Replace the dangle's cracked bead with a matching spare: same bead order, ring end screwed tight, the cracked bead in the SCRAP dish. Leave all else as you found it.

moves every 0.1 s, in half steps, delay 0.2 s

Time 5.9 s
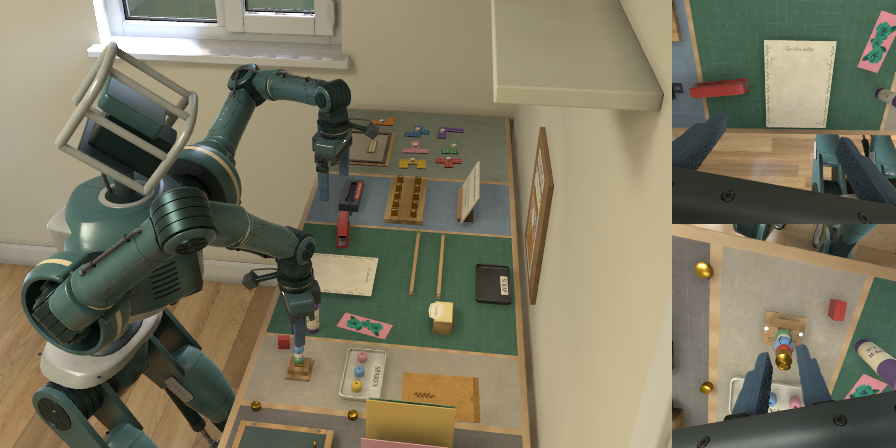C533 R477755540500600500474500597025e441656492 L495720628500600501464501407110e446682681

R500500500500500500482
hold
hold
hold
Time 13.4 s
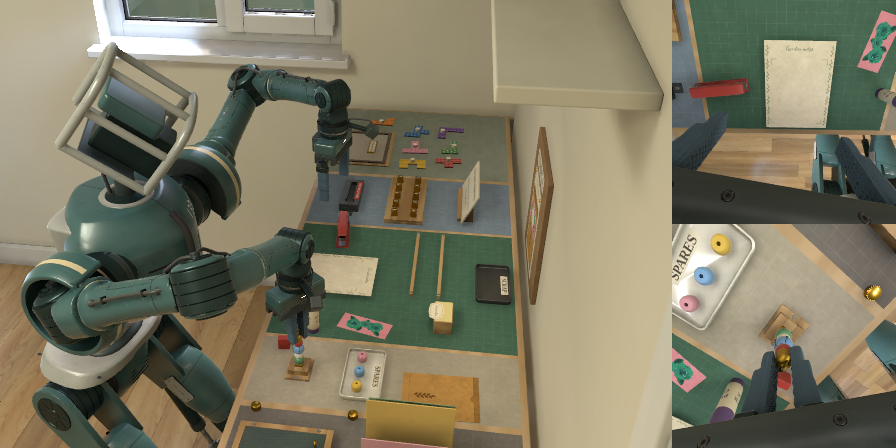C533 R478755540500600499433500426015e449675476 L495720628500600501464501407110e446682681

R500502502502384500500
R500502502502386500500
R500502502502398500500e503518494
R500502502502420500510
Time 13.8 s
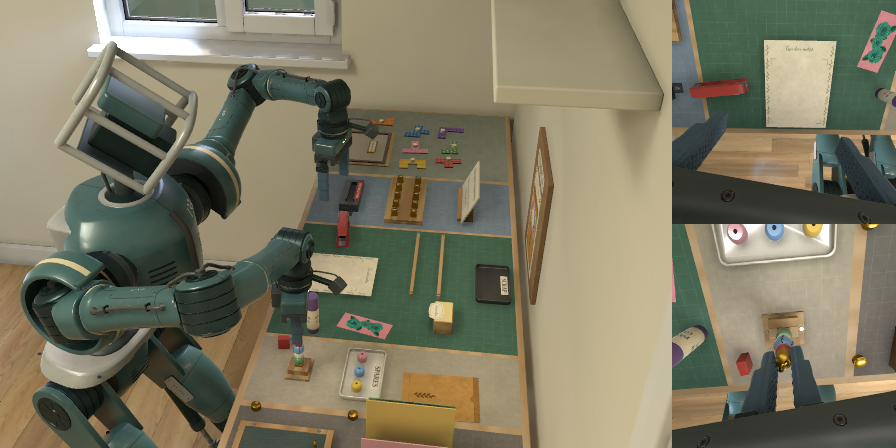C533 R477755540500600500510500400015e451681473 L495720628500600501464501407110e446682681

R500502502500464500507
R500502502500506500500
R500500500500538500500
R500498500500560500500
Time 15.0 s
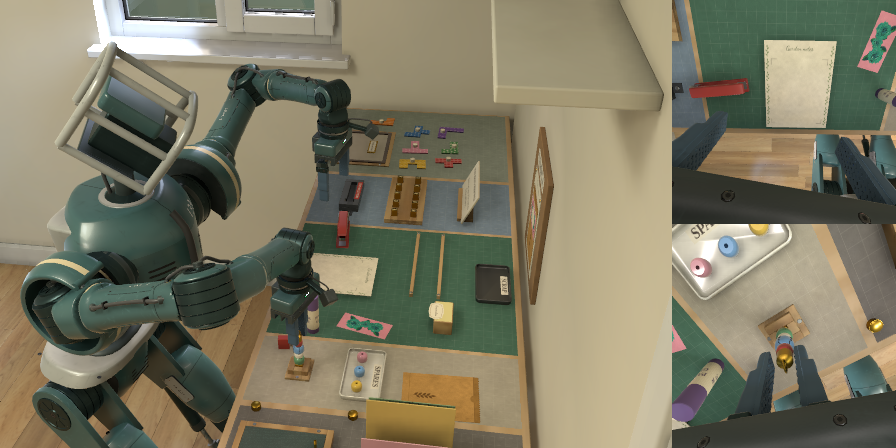C533 R477755540500600500445500416022e450677475 L495720628500600501464501407110e446682681

R500500498500616500500e490468517
R500500498498616500500
R500498500498616498500
R500500502500616498500
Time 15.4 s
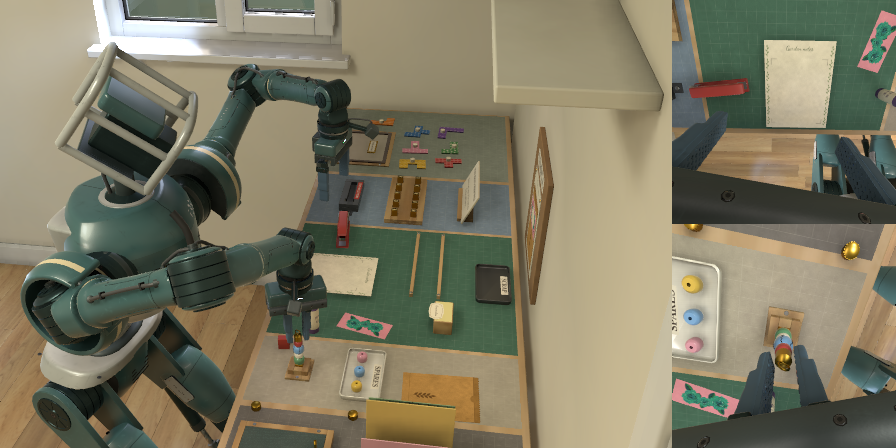C533 R477755540499600500401499484022e448671478 L495720628500600501464501407110e446682681

R500500500500616500500e484464528
R500500500500616500500
R500498500498616500500
R500500498500616500500
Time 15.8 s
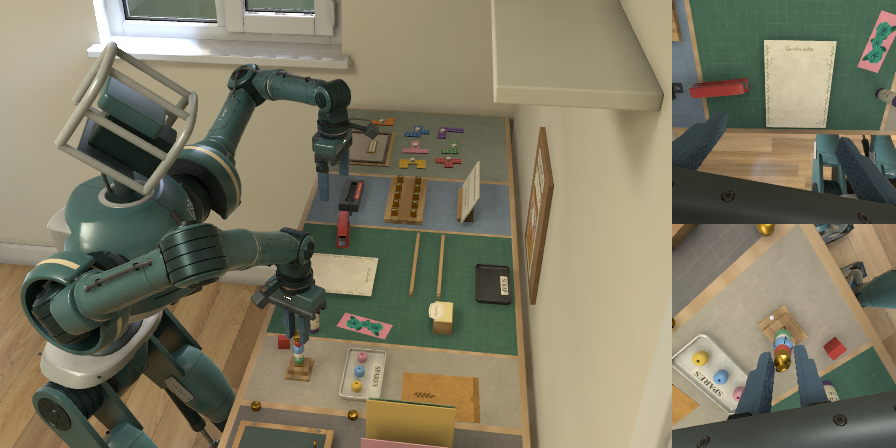C533 R477755540500600500422500562022e445664484 L495720627500600501464501407110e446682681

R502500498500616500500
R500500500500612500500e480466546
R500498500498596500500
R500498500498572498500
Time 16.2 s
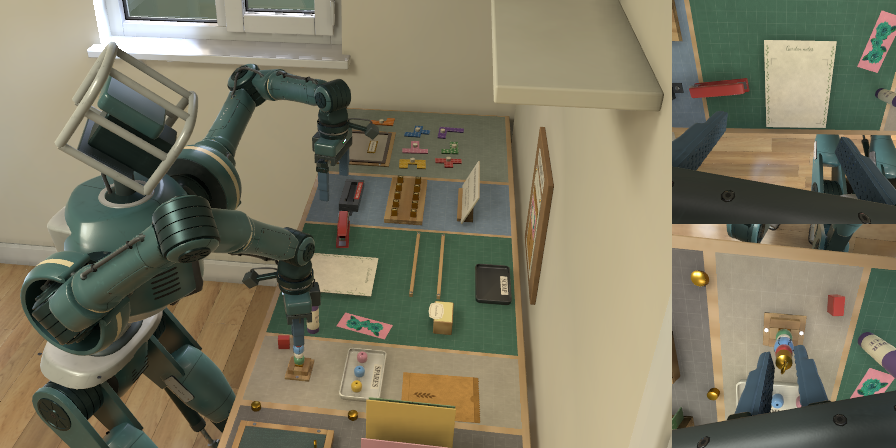C533 R477755540500600500493500600022e442657490 L495720628500600501464501407110e446682681

R502500500500540498500
R500500500500514500500
hold
R500500500500500500486
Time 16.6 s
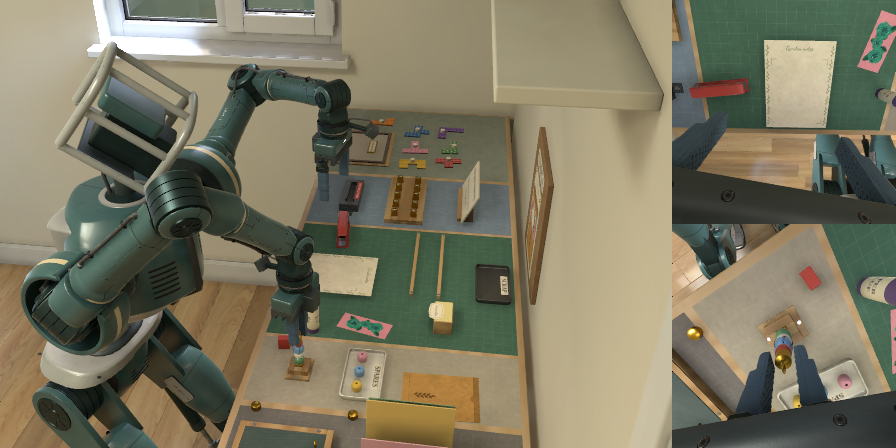C533 R478755540501600500545500589022e439652498 L495720628500600501464501407110e446682681

hold
hold
hold
hold
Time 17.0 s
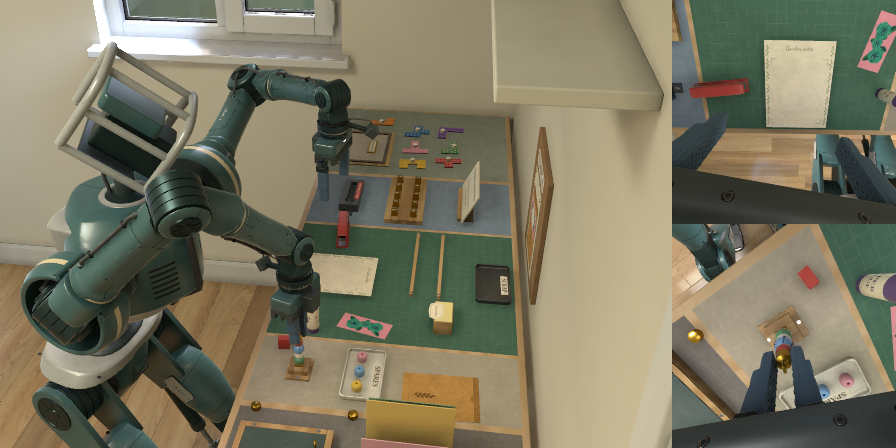C533 R477755540500600500546500589015e439652498 L495720628500600501464501407110e446682681

hold
R500500500500468500500
R500500500500436500500
R498502500500408502500
R498502500500394502500
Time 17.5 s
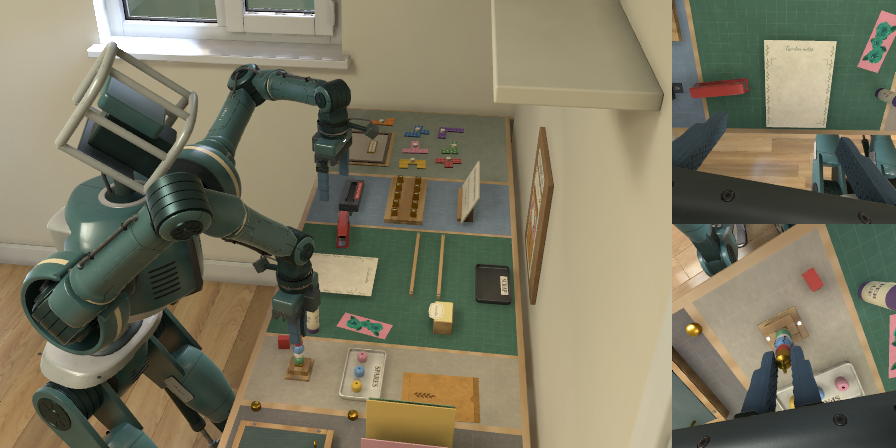C533 R477755541500600500532500595015e439653497 L495720628500600501464501407110e446682681

R498502500500386502500
R500502500502384500500
R500502500502384500500e517534464
R500502502502384502500
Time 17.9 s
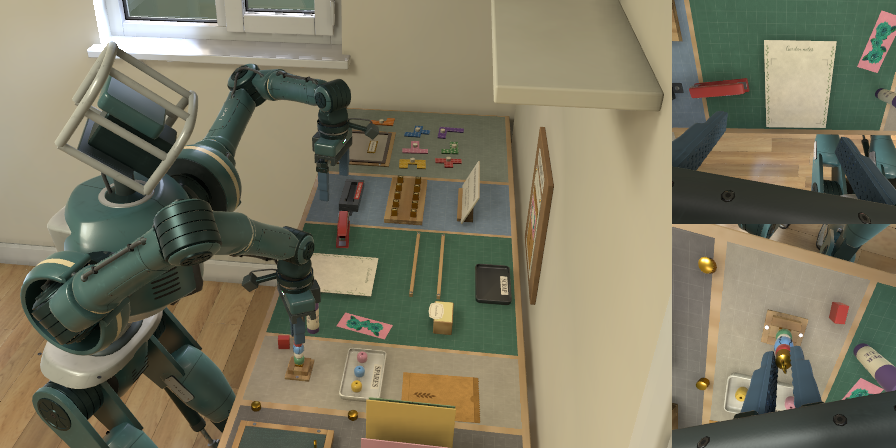C533 R477755540500600500459500591015e443659489 L495720628500600501464501407110e446682681

R500502502500382502500
R498502502502382500500
R498502502502382500500e509532475
R498502502502384502500
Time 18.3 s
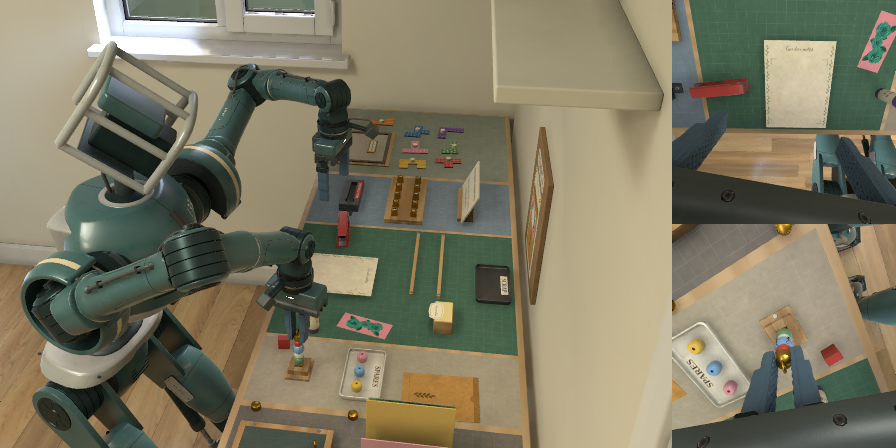C533 R478755540500600499405500531015e446666482 L495720628500600501464501407110e446682681

R500502502500384502500
R498502502502384502500e510530483
R498502500502384502500
R498502502502382500500
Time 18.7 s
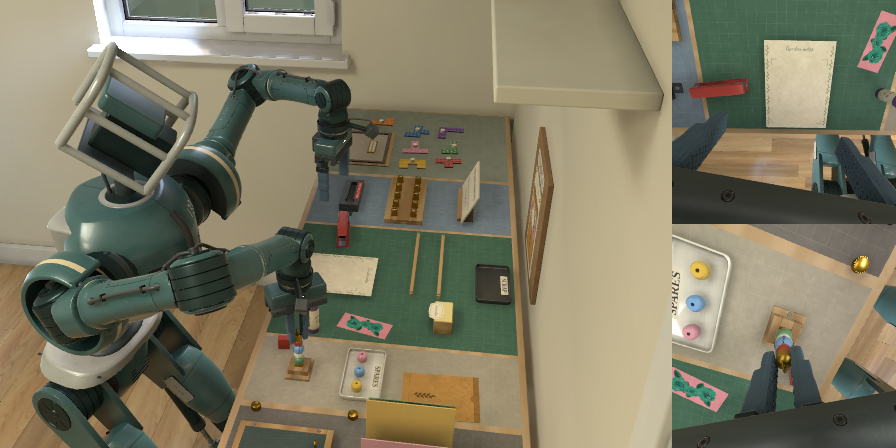C533 R478755540500600499413500450015e449673477 L495720628500600501464501407110e446682681

R500502502502382500500
R500502502502382502500e505524491
R500502502500384502500
R500502502500386500500
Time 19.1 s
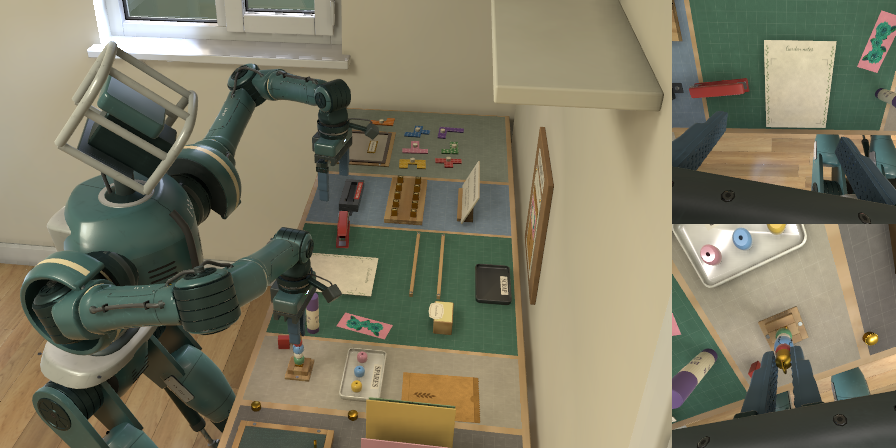C533 R477755540500600500479500402015e450679474 L495720627500600501464501407110e446682681

R500502502502400500500
R500502502502420500510
R500502502502464500507
R498502502502506500500e498494500
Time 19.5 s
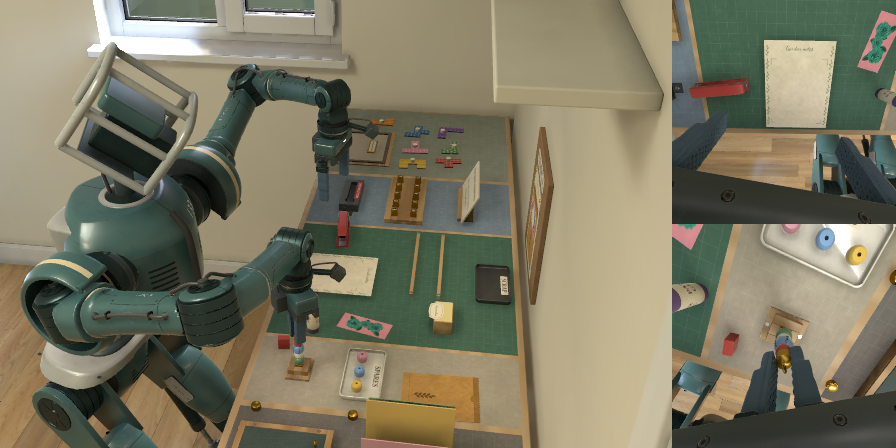C533 R478755540500600499551499414015e451684472 L495720628500600501464501407110e446682681

R500500500500540500500
R500498500500560500500
R500500500500584500500
R500500500500602500500e495478507
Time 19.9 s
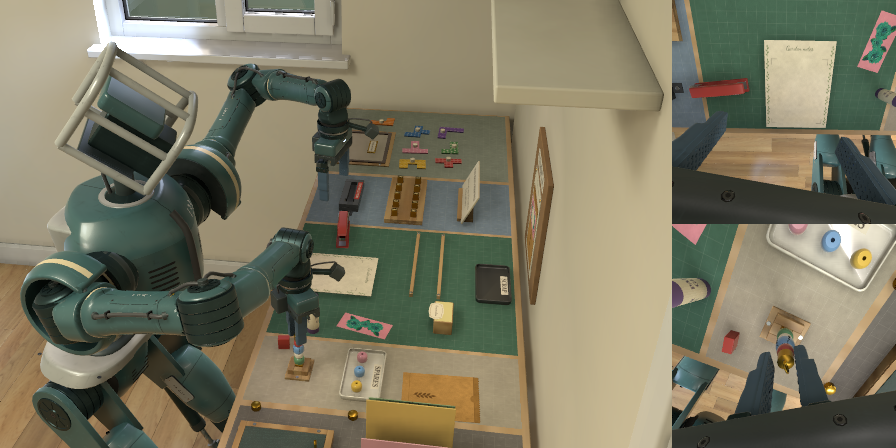C533 R477755540500600500545500410022e451683472 L495720628500600501464501407110e446682681

R500500500500614500500
R500500500500616500500
R500500500500616500500e494472515
R500500500498616500500
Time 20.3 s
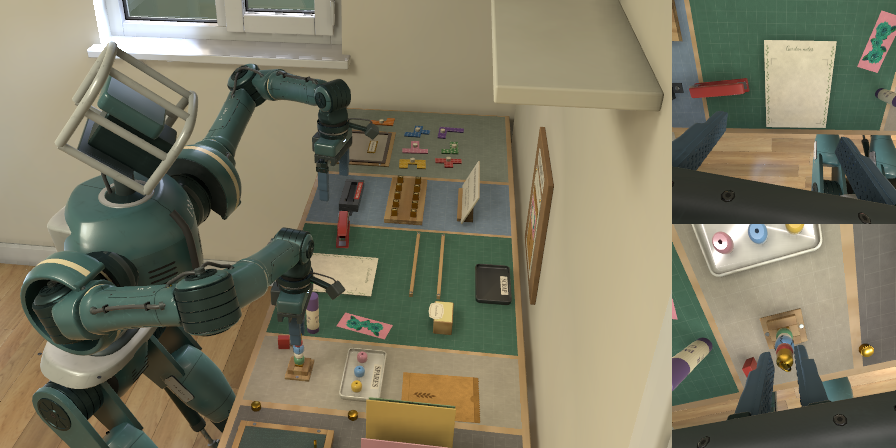C533 R477755540500600500473500404022e450680474 L495720628500600501464501407110e446682681

R500498500498616500500
R500500500500616500500
R500500500500616498500e490468517
R500500500500616498500
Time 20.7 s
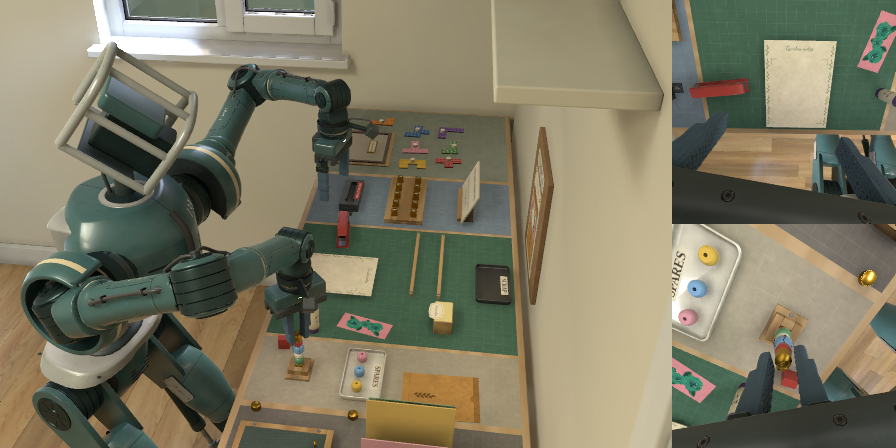C533 R477755540500600500411500454022e449674476 L495720628500600501464501407110e446682681

R500500500500618500500
R500500500500618500500e487466527
R502500500498616500500
R500498500498616500500
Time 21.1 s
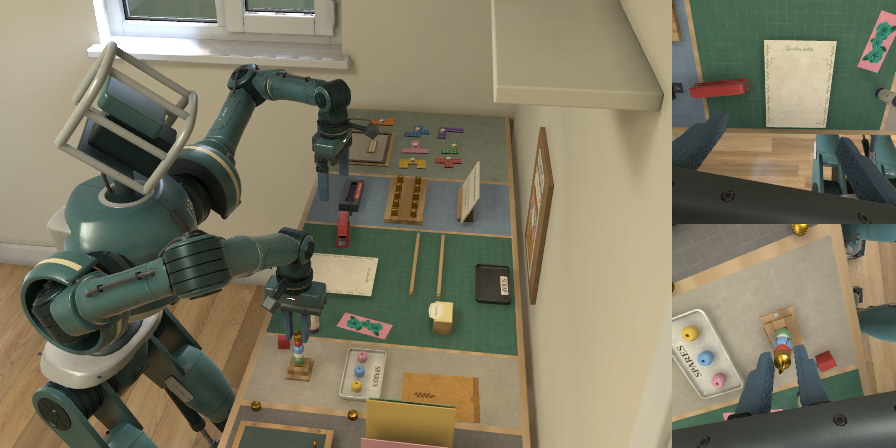C533 R477755540500600500407500536022e447668480 L495720628500600501464501407110e446682681

R500498500500616500500
R500500498500616498500e481464536
R500500498500616500500
R500500500500612500500
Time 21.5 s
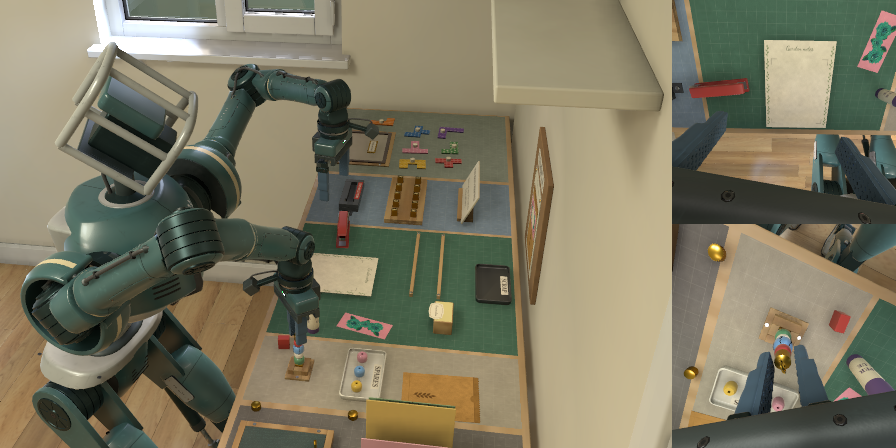C533 R477755540500600500463500593022e444661486 L495720628500600501464501407110e446682681

R502500500500596500500
R500500500498572500500
R500498500500540500500
R500500500500514500500
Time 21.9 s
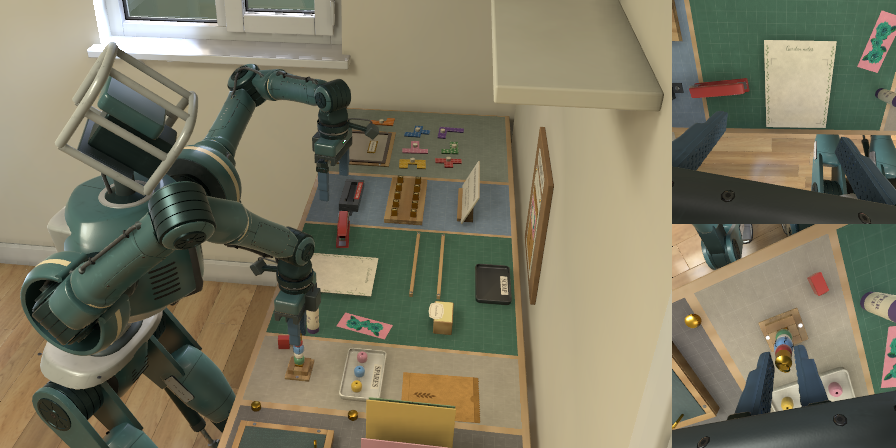C533 R477755540500600500535500594022e440655494 L495720628500600501464501407110e446682681

hold
R500500500500500500486
hold
hold
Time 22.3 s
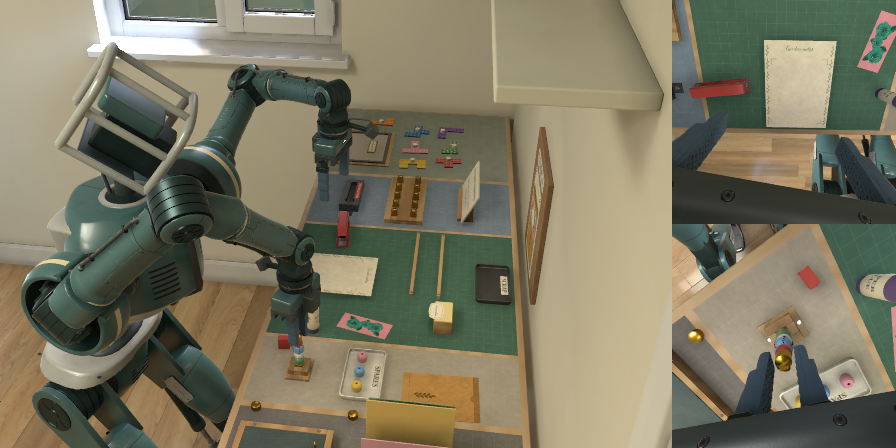C533 R477755540500600500546500589022e440653496 L495720628500600501464501407110e446682681

hold
hold
hold
R500500500500468500500
R500500500500436500500
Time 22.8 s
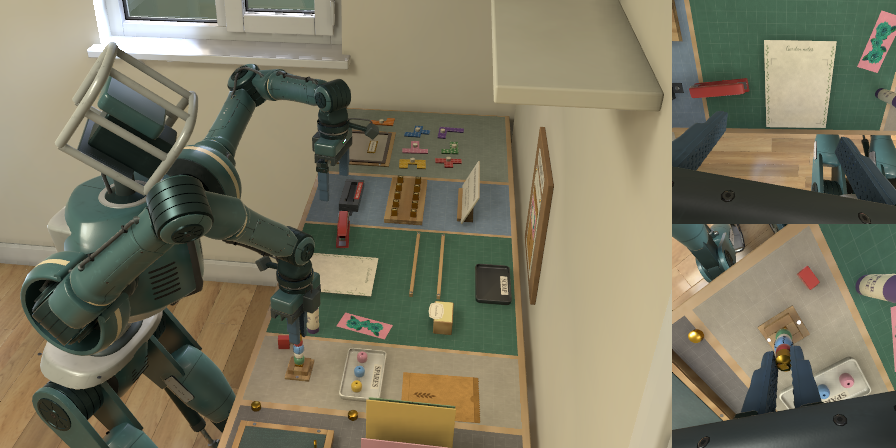C533 R477755540500600500546500589015e439653496 L495720628500600501464501407110e446682681

R500500500500408500500e514522469
R500500500500394500500
R500500500500386500500
R500500500502384502500
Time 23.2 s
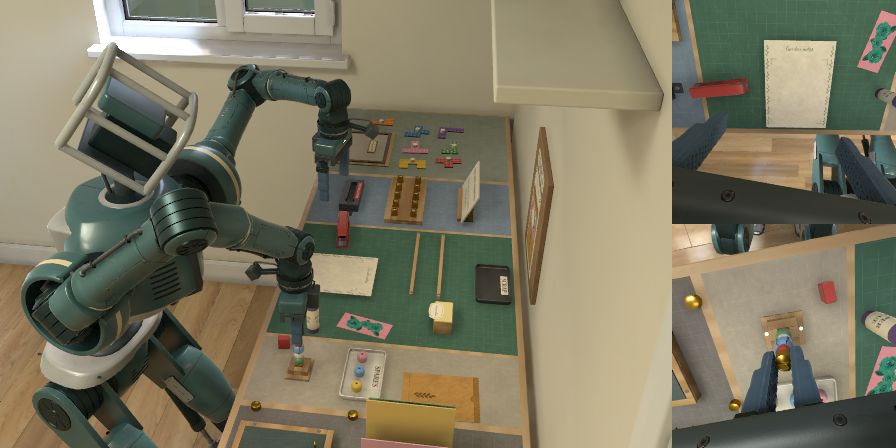C533 R477755540500600500499500600015e441656492 L495720628500600501464501407110e446682681

R500502500502384502500e516534466
R498502502502382500500
R498502502500382500500
R498502502500384500500
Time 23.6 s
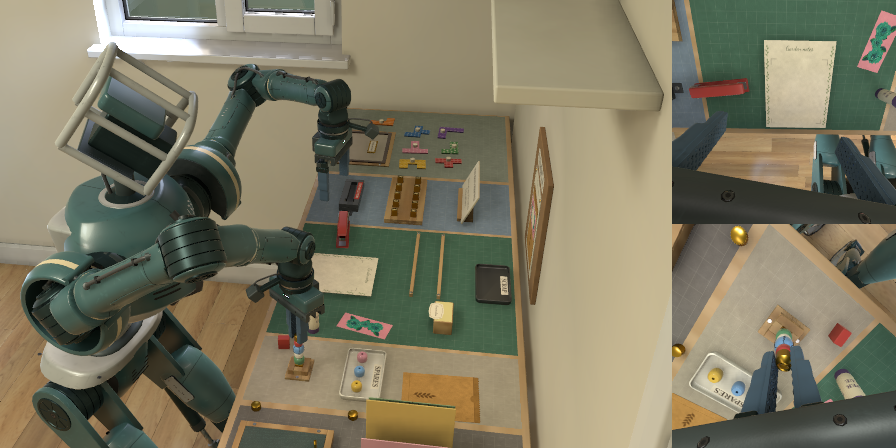C533 R478755540500600500426500567015e445663484 L495720628500600501464501407110e446682681

R500502502502384502500e513534477
R500502502502384502500
R500502500502384502500
R498502500502382502500
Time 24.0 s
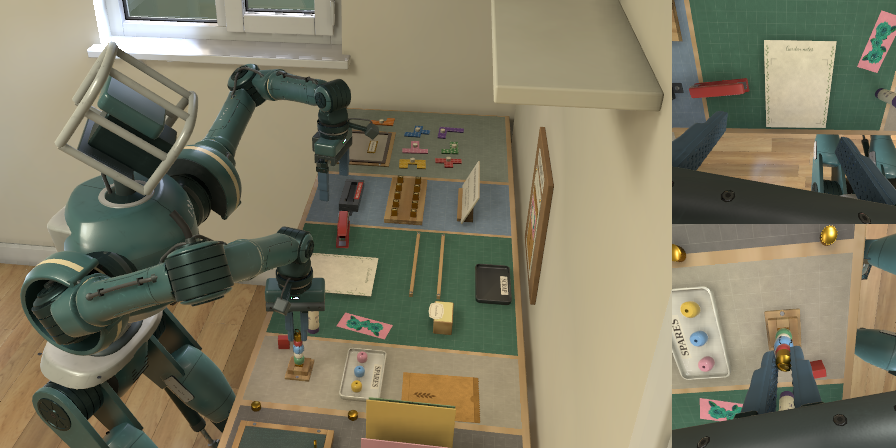C533 R478755540500600500400500500015e448670479 L495720628500600501464501407110e446682681

R498502500502382500500e506524487
R498502502500382500500
R500502502500384500500
R500502502502384502500
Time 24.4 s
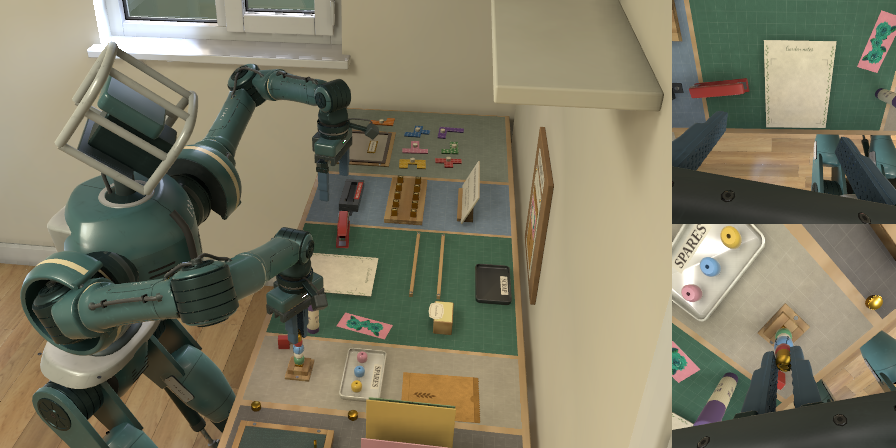C533 R478755540500600500433500426015e449676475 L495720627500600501464501407110e446682681

R500502502502384502500
R500502502502386500500e505520495
R500502502502398500500
R500502502502420500510
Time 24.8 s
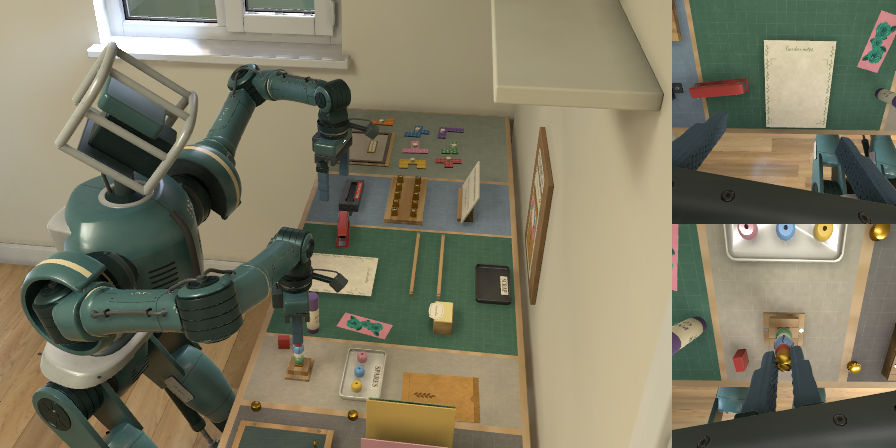C533 R478755540500600499520499402015e451682473 L495720627500600501464501407110e446682681

R500502502502464500507
R500500502500506500500
R500498500500538500500
R500500500500560500500
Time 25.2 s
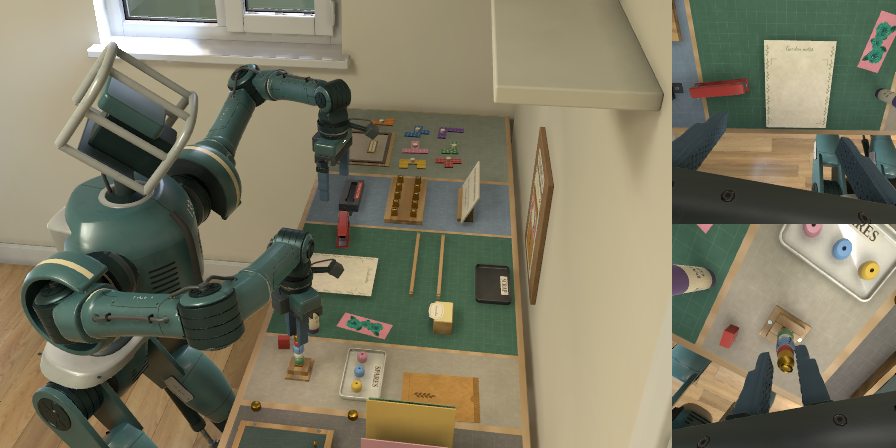C533 R478755540500600500559500419021e451685472 L495720628500600501464501407110e446682681

R500500500500584500500e495480505
R500500500500604500500
R500500500498614500500
R500500500500616500500e495474511
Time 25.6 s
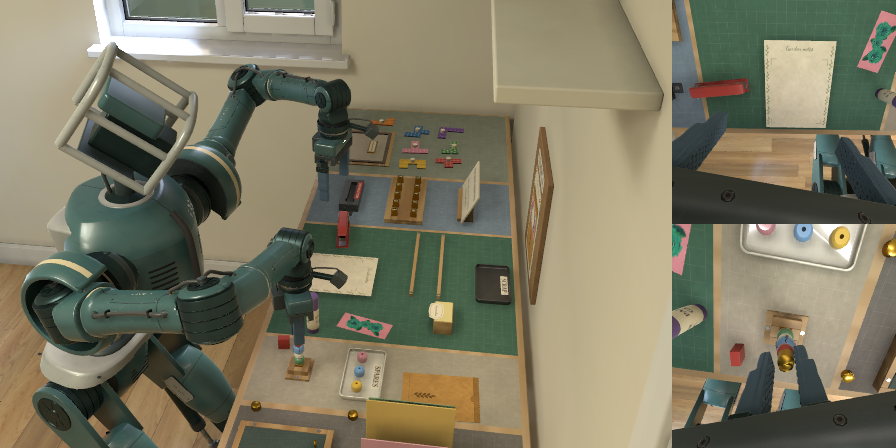C533 R478755540500600500514500401022e451683472 L495720628500600501464501407110e446682681

R500500500500616500500
R500500500500616500500
R500500500500616500500
R500500498498618500500e490468517
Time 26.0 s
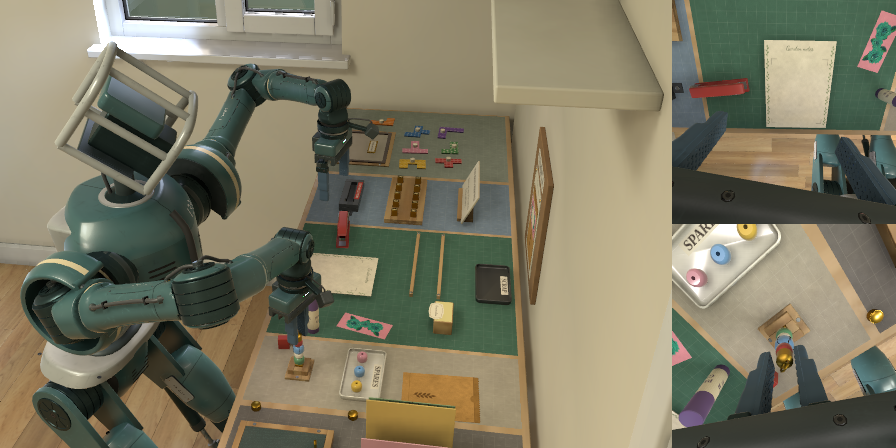C533 R477755540500600500437500422022e450677475 L495720628500600501464501407110e446682681

R500500500498616500500
R500498500500616500500
R500498500500616498500e488466519
R500500500500616498500
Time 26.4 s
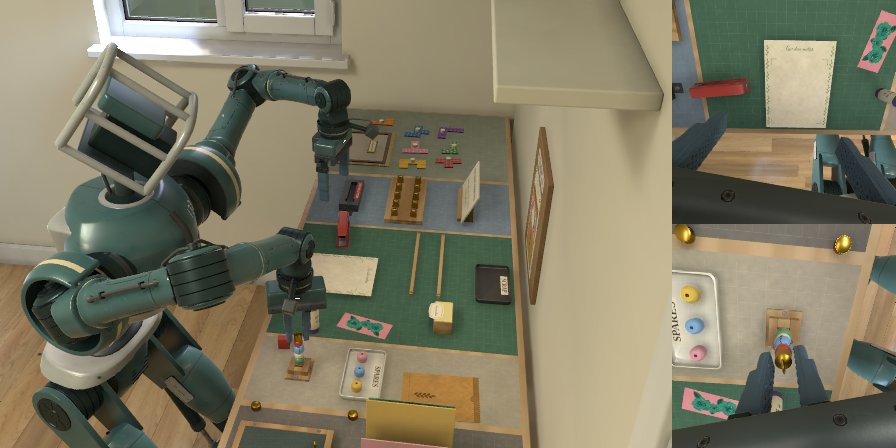C533 R478755540500600500400500494022e448672478 L495720628500600501464501407110e446682681

R500500500500616500500
R500500500500616500500e486464531
R500500498498616500500
R500500500498616500500
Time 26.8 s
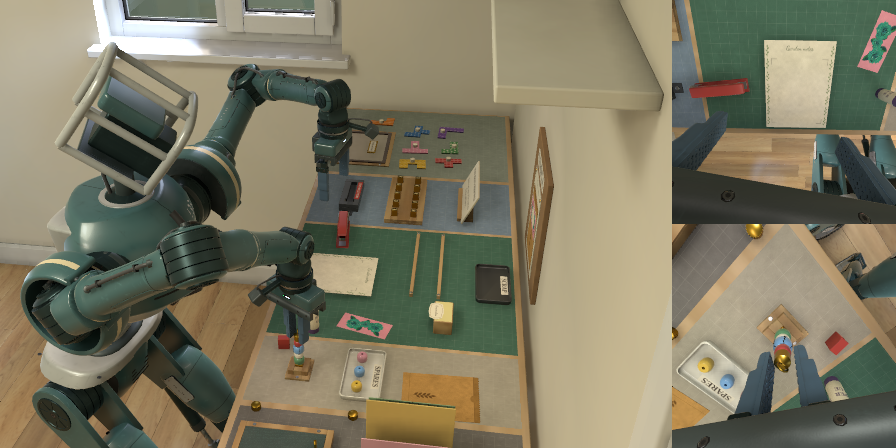C533 R477755540500600500429500570022e446665482 L495720628500600501464501407110e446682681

R500500500500618500500
R502498500500614500500
R500500500500596500500
R500500500500572498500e484478532
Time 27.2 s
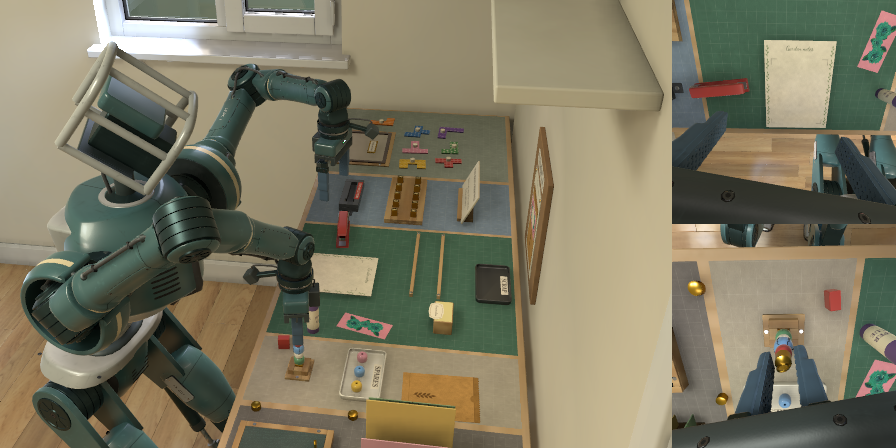C533 R477755540500600500504500600022e443658489 L495720628500600501464501407110e446682681

R500500498500540500500
R500498500500514500500
R500500500
R500500500500498500486
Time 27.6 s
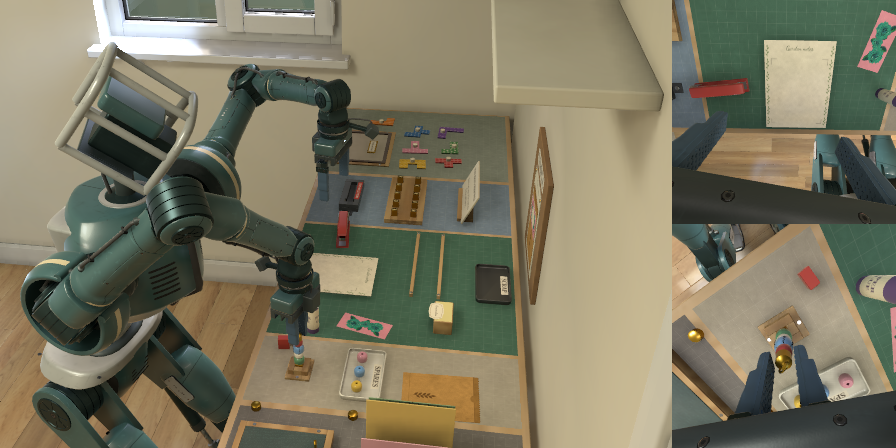C533 R477755540500600500546500589022e440653495 L495720628500600501464501407110e446682681

hold
hold
hold
hold
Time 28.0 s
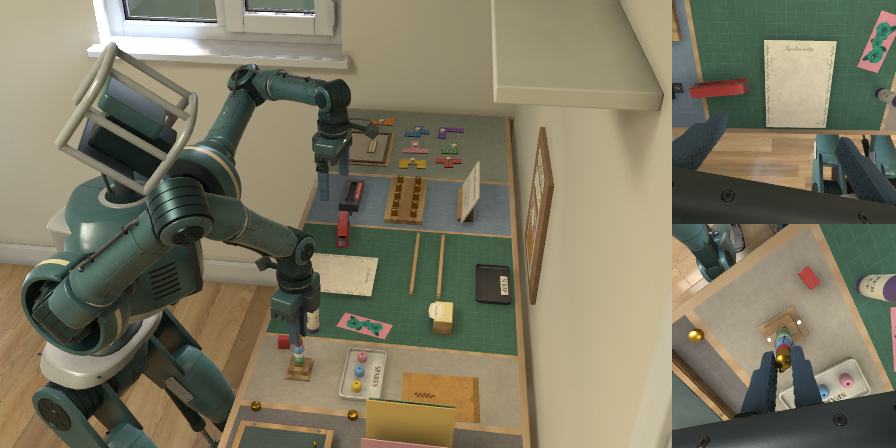C533 R477755540500600500546500589015e440654495 L495720628500600501464501407110e446682681

hold
R500500500500470500500
R500500500500438500500
R500500500500408500500
R500502500500394500500
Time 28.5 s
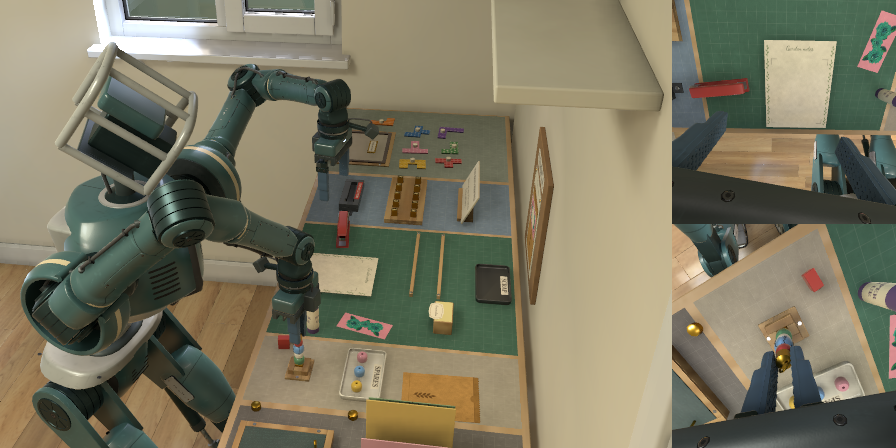C533 R477755540500600500533500594015e440654494 L495720628500600501464501407110e446682681

R498502502500386500500
R498502502502384502500e516532466
R498502502502382502500
R500502502502384502500
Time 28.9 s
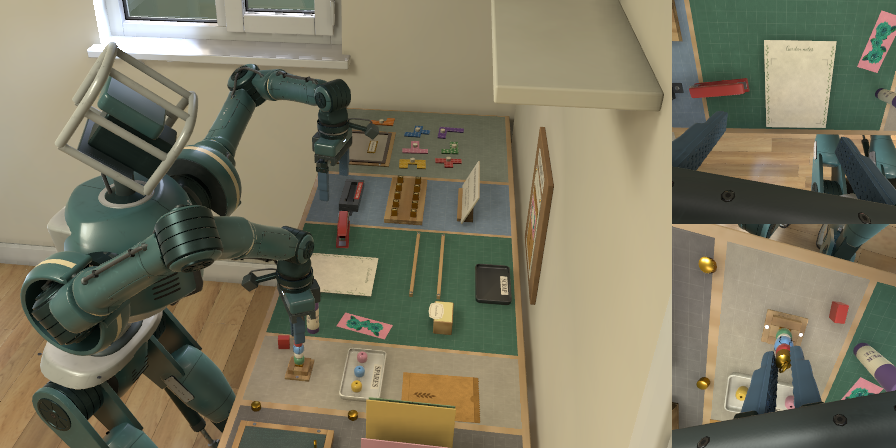C533 R477755540500600499459501591015e444660487 L495720628500600501464501407110e446682681

R500502502502384500500
R500502502502384502500e511532475
R498502500502382502500
R498502502502382502500
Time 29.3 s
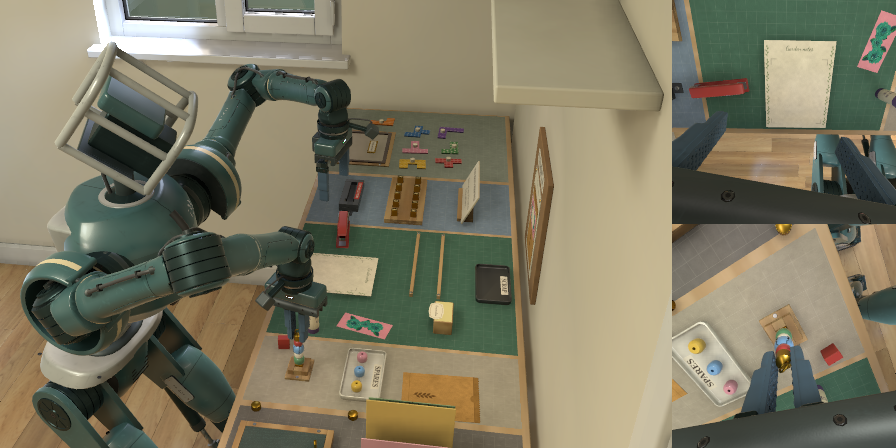C533 R478755540500600500405500531015e447667480 L495720628500600501464501407110e446682681

R498502502502384500500
R498502500500384500500e508528485
R500502500500382500500
R500502500500382502500
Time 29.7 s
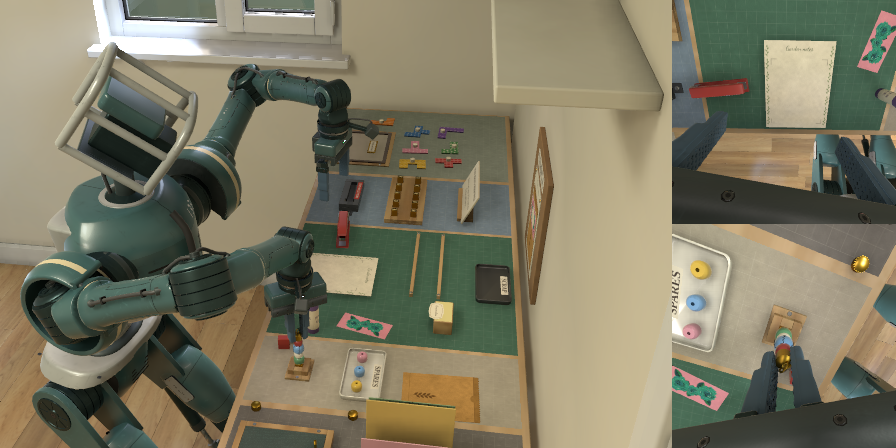C533 R477755540500600500413500451015e449674476 L495720628500600501464501407110e446682681

R500502502502384502500e507524491
R500502502502384500500
R500502502500382500500
R498502500500386500500
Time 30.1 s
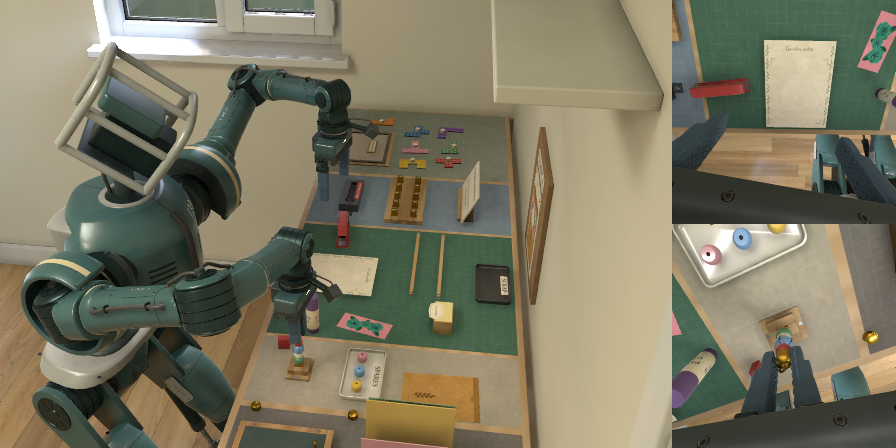C533 R478754540500600500478500402015e450680474 L495720628500600501464501407110e446682681

R500502500500400500500
R500500500500418500500e502510498
R500496500500452502500
R500490500500482500500
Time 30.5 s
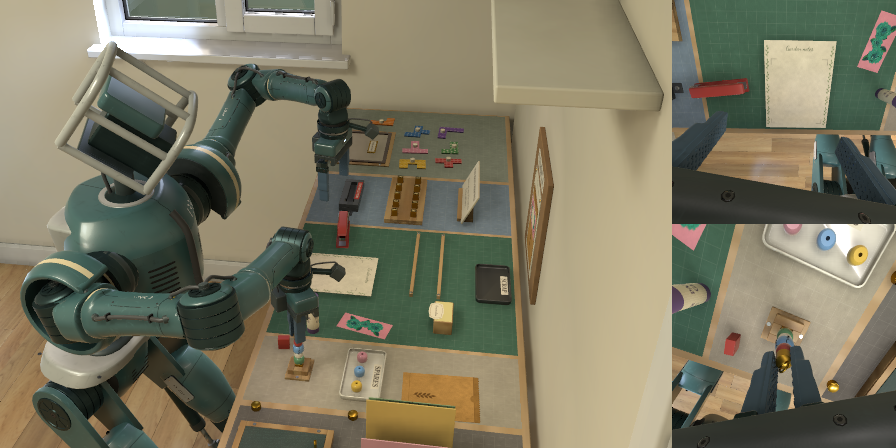C533 R478754540501600500552500414015e451685472 L495720628500600501464501407110e446682681

R500490500
R500494500500500500500
hold
hold
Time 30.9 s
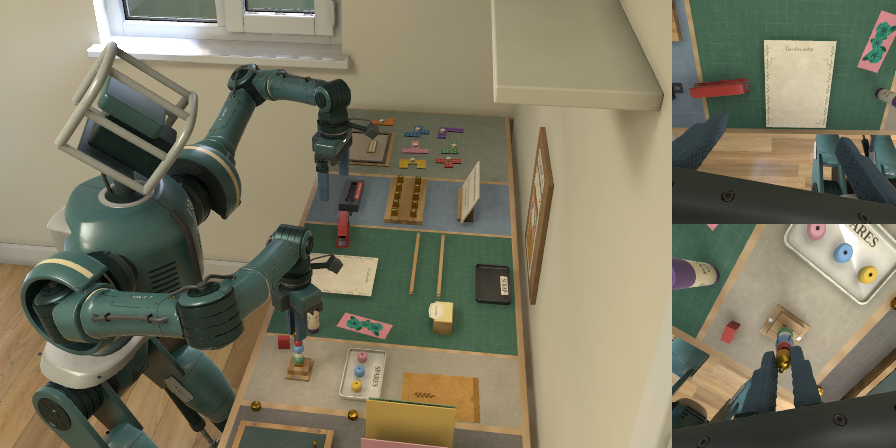C533 R477753540501600500564500423015e451684472 L495720628500600501464501407110e446682681

hold
R500482500
R499466494
R495458473500502500500
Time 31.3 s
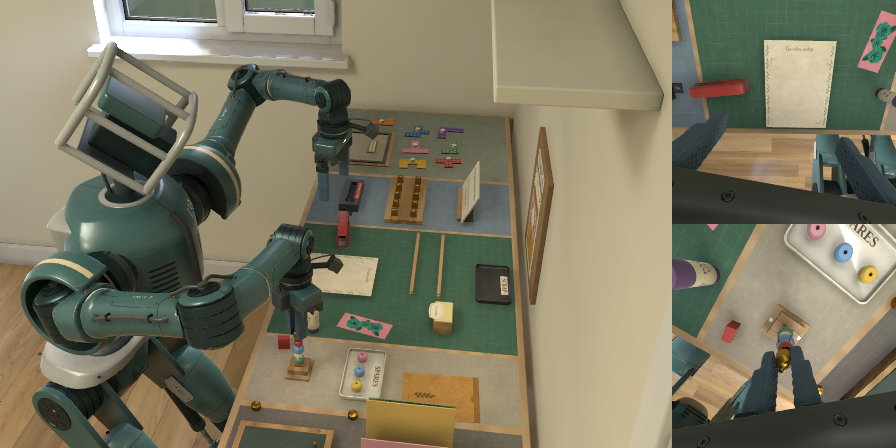C533 R477753540500600500563500423015e451684472 L495720628500600501464501407110e446682681

R491464446500504500500
R488474422500506500500
R485484407500508500500e445494427
R484494401500510502500e439498426
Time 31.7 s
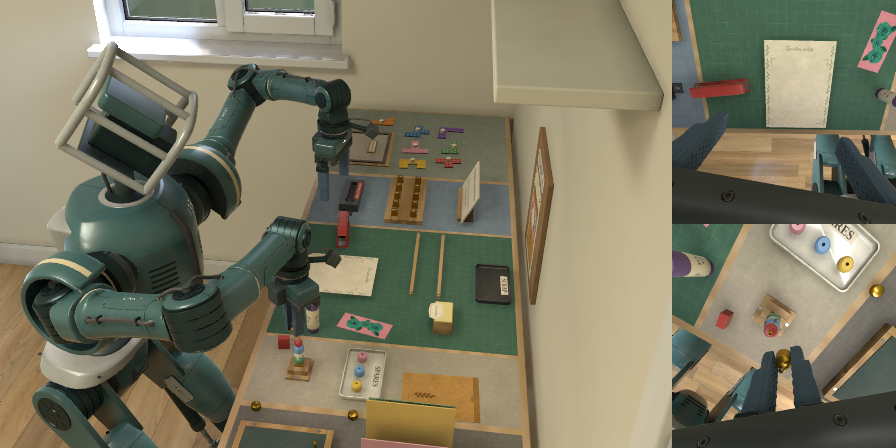C533 R476745533501600500562500422015e447681467 L495720628500600501464501407110e446682681

R482498401500510502500
R482502401500510500500
R484502401498510500500
R485502407498508500500
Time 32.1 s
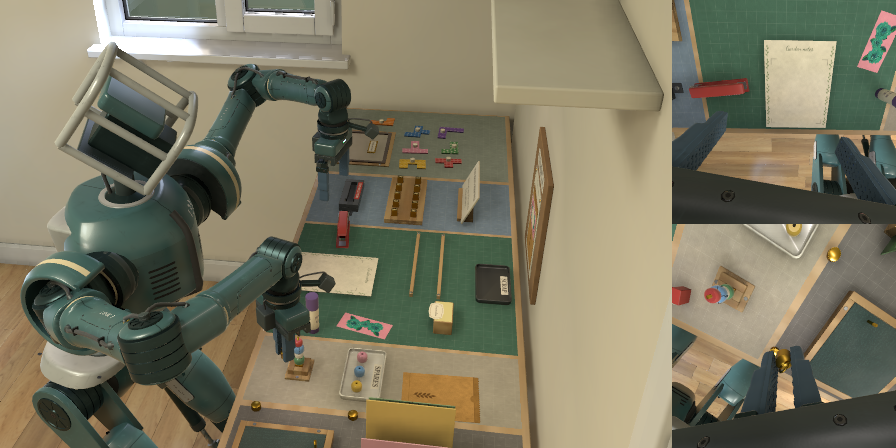C533 R473743513500600500557500418015e435681451 L495720628500600501464501407110e446682681

R486502416500506502500
R490504436500504502500e453508470
R493502457
R497500479
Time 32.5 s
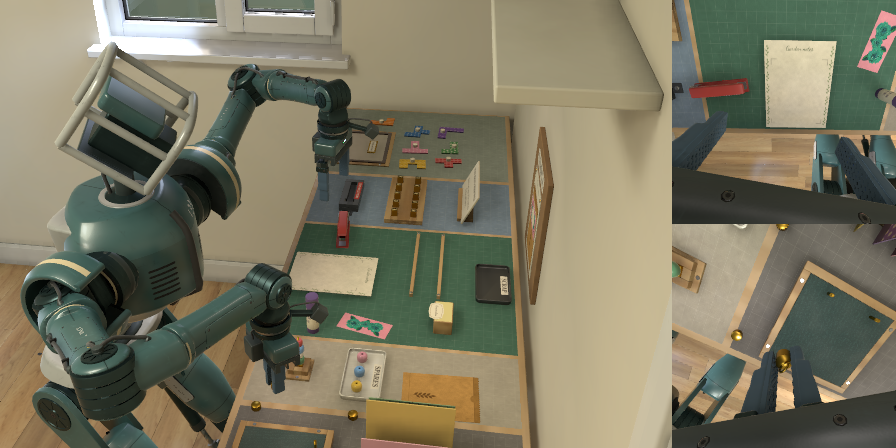C533 R470744494500600501552501414015e421685439 L495720628500600501464501407110e446682681

hold
hold
R500500500
hold
L500502498
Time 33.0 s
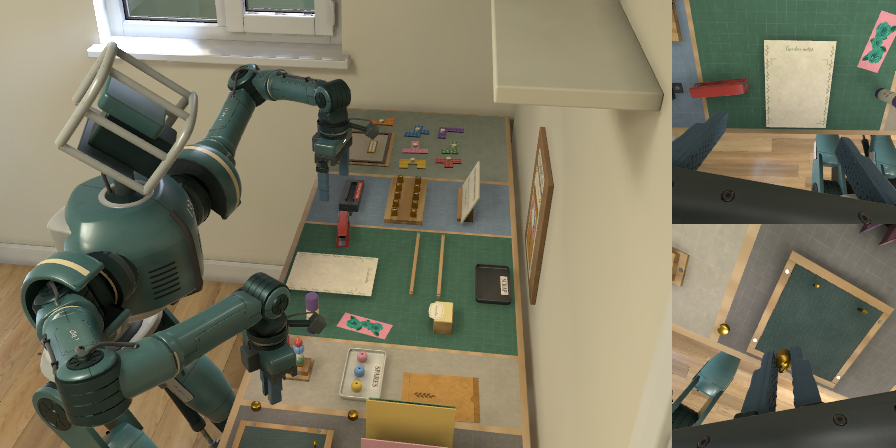C533 R469744490500600500552500414015e417686437 L495720628500600501464501407110e446682681

L502506496496498501500
L503510494492494501500
L505516491486490502500e507536509
L506522483483488504500e515548510
L509526473479488505500e521554507
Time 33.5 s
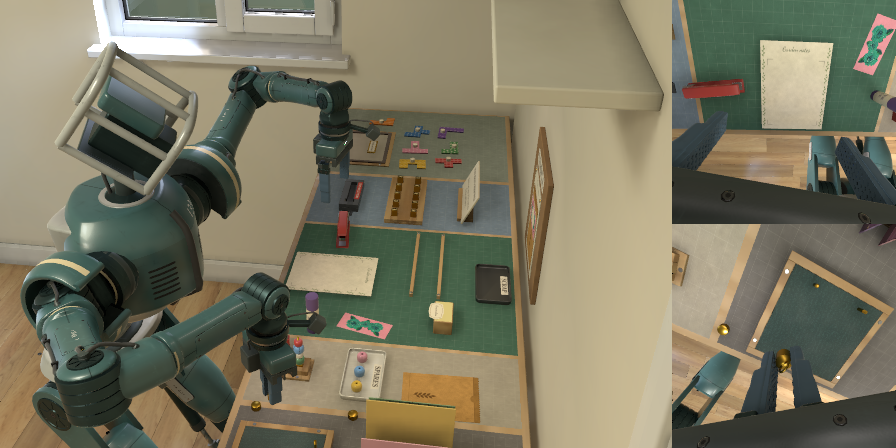C533 R469744490500600500552500414015e417686437 L495721627500600497466497406110e446683682

L509528463477486507500e526556503
L510530453475486509500e532564500
L512532439474488513500e545568492
L511530425474490515500e555572483
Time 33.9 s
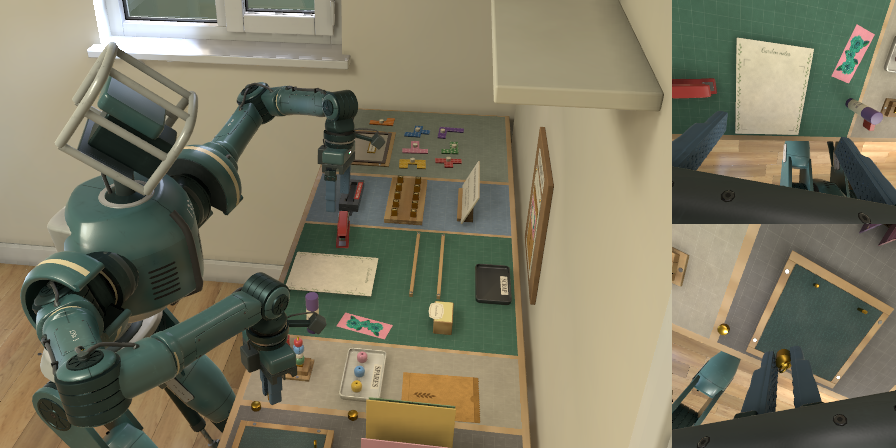C533 R469744490500600500552500414015e417686437 L497726622497599483475483405110e450694683

Re500500500 L509526412476494515500e562568473
L505520400478496515500e571558461
L498512387482500516500e579546449
L489506380488502517500e582534440
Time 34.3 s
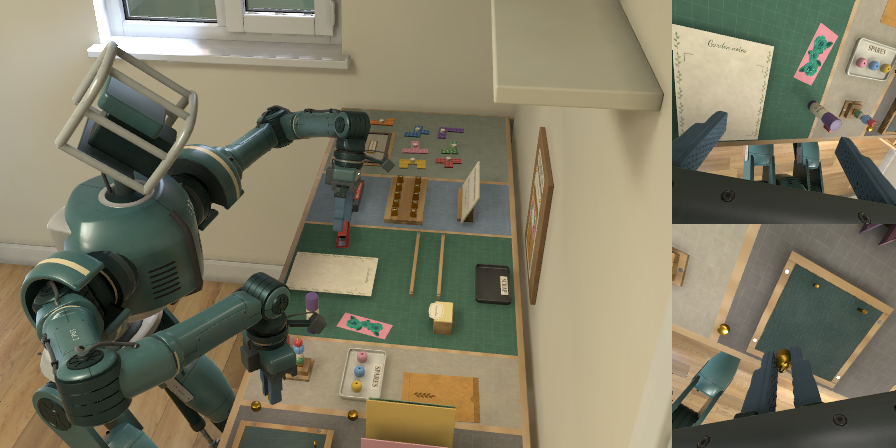C533 R469744490500600500552500414015e417686437 L499733605488592463485462409110e461708680

L481500375494506513500e588518426
L473496376499508510500e585502418
L465494381505508509500e579486413
L458494388510508503500e572466408
